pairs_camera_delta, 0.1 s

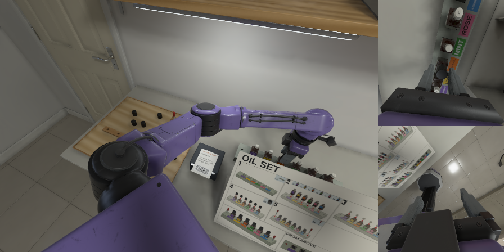R 376 301 134, 0 64 77, 60 61 -51, 94. L 387 121 651, 0 65 76, -41 70 -59, 36. Base. Head 53 50. Camera 1538, 0 -64 -77

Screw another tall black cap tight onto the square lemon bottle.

R: position x=+0 y=+0 z=+0 | L: position x=+0 y=-9 z=-12 rotation rx=+0.0 ry=+0.2 rz=+0.2 | base forward=+0 left=+0 turn_left=+0.0 | head pan=-0.1 tilt=+0.0
